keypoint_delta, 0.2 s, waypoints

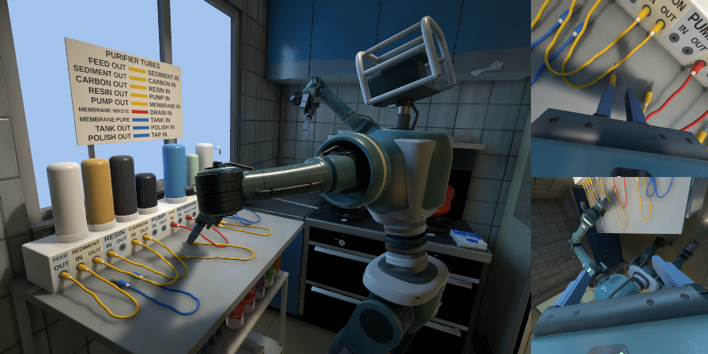R 159 -7 1116, -28 69 -67, 22 72 65, 110. L -212 367 749, -52 85 -4, -9 -1 100, 21. Base. Camera 431, 1 22 98, 100 -4 0

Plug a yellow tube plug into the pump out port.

R500500500498502501501500502 L501503490502502496504501496 B501500500
